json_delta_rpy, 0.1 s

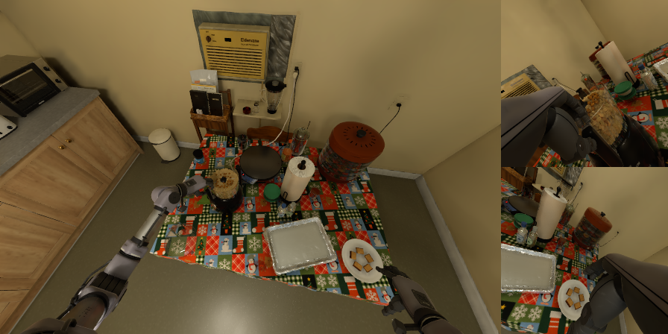R 360 -386 326, 0 0 -100, 100 0 0, 96, tips 15 -12 123, 26 105 124, 5 106 125, -16 106 122, -40 102 103. L 521 360 235, 31 -17 -93, -82 45 -36, 27, tips 15 -24 124, 22 -65 125, 5 -67 124, -12 -43 56, -28 -40 51. Base. Head 20 55. Camera 228 25 995, 54 20 -82, 34 -94 0

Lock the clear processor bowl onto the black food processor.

{"left": {"position": {"x": 0.5, "y": 1.1, "z": -0.9}, "rotation": {"roll": 0.2, "pitch": 0.1, "yaw": -0.7}, "grip": 0.13}}
